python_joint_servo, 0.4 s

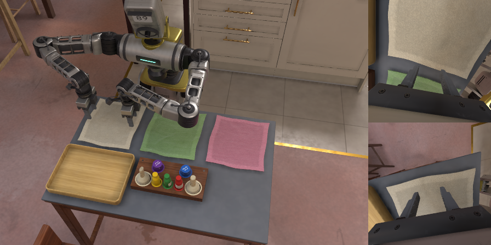R joints 101 65 -100 133 -87 87 -29, 321 -226 61, 0 0 -100, -99 -10 0, 52. L joints 85 12 -83 114 88 -97 22, 306 -18 66, 0 0 -100, -98 -19 0, 52. Torso joints 307. Base. Camera 1197 575 1300, -59 -23 -77, -32 95 -3
right.servo_j([1.762, 1.136, -1.744, 2.319, -1.513, 1.516, -0.499])
right.gripper.move(0.052)
left.servo_j([1.491, 0.213, -1.453, 1.990, 1.544, -1.694, 0.388])
left.gripper.move(0.052)
torso.move(0.307)
base.move(0.000, 0.000, 0.000)

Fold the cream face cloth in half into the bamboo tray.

right.servo_j([1.680, 1.136, -1.788, 2.319, -1.619, 1.451, -0.493])
left.servo_j([1.431, 0.158, -1.527, 1.956, 1.457, -1.643, 0.317])
